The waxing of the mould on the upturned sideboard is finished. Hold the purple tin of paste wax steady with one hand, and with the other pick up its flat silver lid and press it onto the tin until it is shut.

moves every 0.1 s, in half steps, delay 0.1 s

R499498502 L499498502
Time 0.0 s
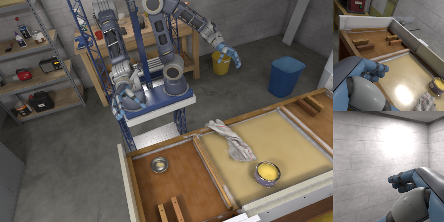C544 R459614374559540430445457429081t513490603i518589604m503590605r489590602e422573495 L559643473485542411404473504081t513510603i518411604m503411605r489410602e474573512

Lt500501500i500498500
Lt500507497i500492496m500495498r500498499
Lt500514493i500486492m500490494r500492496
Lt499517489i500481487m500483488r500488493
Lt500514488i500485489m500487490r500483488
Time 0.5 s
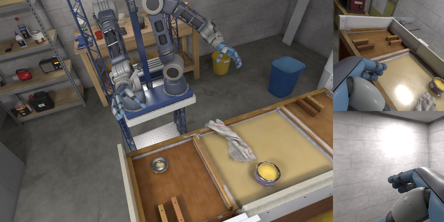C544 R458614374559540430445457429081t513490603i518589604m503590605r489590602e422573495 L559642473485542411404473504081t513520599i518403601m503404601r489405600e474573512

Lt499508492i500491492m500491493
Lt500504495i500496495m500494495r500492493
Lm500496497r500496497
Li500499499
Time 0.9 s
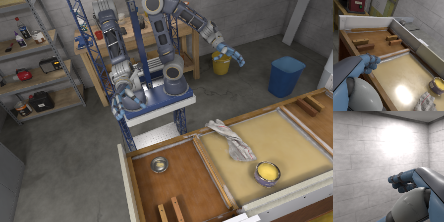C544 R458614374559540430445457429081t513490603i518589604m503590605r489590602e422573495 L559642473485542411404473504081t512531589i518391590m503391592r489390589e474573512

Rt500499500i500502500 Lr500499499
Rt500493497i500508496m500505498r500502499
Rt499487493i500516491m500512493r500508496
Rt500482488i500517489m500514491r500512493
Rt499486489i500515489m500513490r500518488
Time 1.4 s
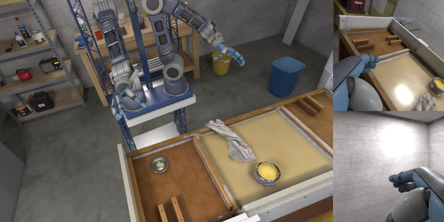C544 R458614374559540430445457429081t512484601i518594602m503595603r489593601e422573495 L559642473485542411404473504081t512531588i518390590m503390591r489389588e474573512

Rt501491492i500510491m500511492r500513490
Ri500507493m500507494r500509493
Ri500505494
Ri500501498
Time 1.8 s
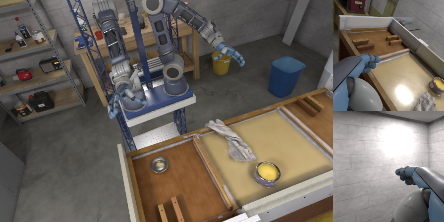C544 R458614374559540430445457429081t513469590i518609592m503609592r489610589e422573495 L559642473485542411404473504081t512531588i518390590m503390591r489389588e474573512

R501504506501500503500r500500499 L508506488498504499500
R505510510505500508500 L517518466498508496500
R508520517509502513500 L529530443499514494500
R512528522511502516500 L538538425497518493500
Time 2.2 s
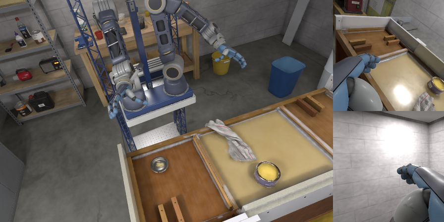C544 R459615375558543431446457428081t513469589i518610590m503611591r489611588e422573495 L561644469483542411404474507081t512531588i518390590m503390591r489389588e479573512

R514536523514504519500 L541544413497522493500
R516540524515504521500 L540546411497522493500
R516544524515502521500 L540544411495520492500
R514546523515502521500 L538546410495520492500
